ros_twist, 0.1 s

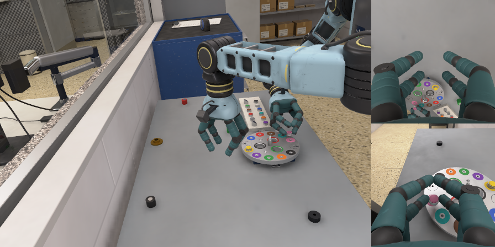R 291 -35 68, 0 92 -39, 100 0 0, 0, tips 19 -6 130, 19 7 130, -19 17 131, -19 -14 131. L 507 153 145, 0 1 -100, 84 -54 0, 30, tips 18 23 131, 19 -23 131, -19 -22 131, -19 23 131. Base. Camera 540 767 531, 7 -88 -46, -99 -2 -11

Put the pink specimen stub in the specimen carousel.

right_twist: {linear: {x: 0.000, y: 0.000, z: 0.000}, angular: {x: 0.00, y: 0.00, z: 0.00}}
right_gripper: {position: 0.000}
right_thumb: {thumb_x: 0.000, thumb_y: 0.000, thumb_z: 0.000}
right_index: {index_x: 0.000, index_y: 0.000, index_z: 0.000}
right_middle: {middle_x: 0.000, middle_y: 0.000, middle_z: 0.000}
right_ring: {ring_x: 0.000, ring_y: 0.000, ring_z: 0.000}
left_twist: {linear: {x: 0.000, y: 0.000, z: 0.000}, angular: {x: 0.00, y: 0.00, z: 0.00}}
left_gripper: {position: 0.030}
left_thumb: {thumb_x: 0.000, thumb_y: 0.000, thumb_z: 0.000}
left_index: {index_x: 0.000, index_y: 0.000, index_z: 0.000}
left_middle: {middle_x: 0.000, middle_y: 0.000, middle_z: 0.000}
left_ring: {ring_x: 0.000, ring_y: 0.000, ring_z: 0.000}
cmd_vel: {linear: {x: 0.000, y: 0.000}, angular: {z: 0.00}}
